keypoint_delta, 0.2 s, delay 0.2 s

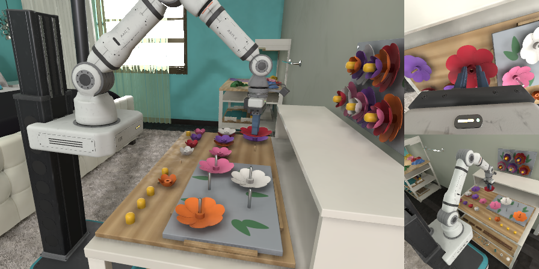R 193 263 844, 0 100 0, -35 0 -94, 20. Base. Camera 1148, 0 32 95, 100 -1 0

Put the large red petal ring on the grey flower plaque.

R476499400500501489501501507 B500500500
